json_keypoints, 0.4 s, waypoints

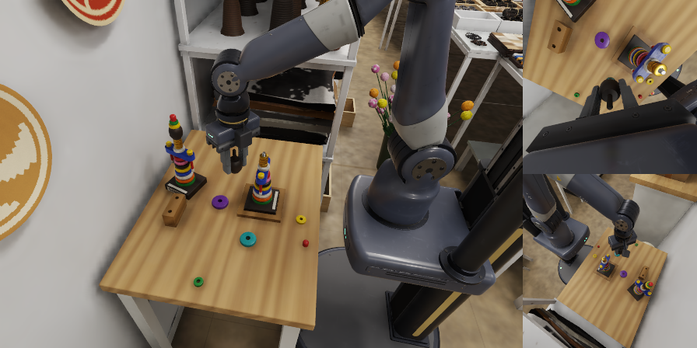R 463 59 205, 1 0 -100, -62 -78 -1, 34. Base. Camera 310 577 677, 12 -72 -68, -98 -19 2
{"arm": {"points": [462.4, 58.1, 324.7, 480.0, 80.0, 204.9, 446.1, 37.3, 204.5]}, "base": [0.0, 0.0, 0.000]}

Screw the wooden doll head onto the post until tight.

{"arm": {"points": [412.5, -4.3, 344.5, 424.8, 15.0, 224.5, 401.4, -23.9, 224.4]}, "base": [-0.2, 0.0, 0.000]}
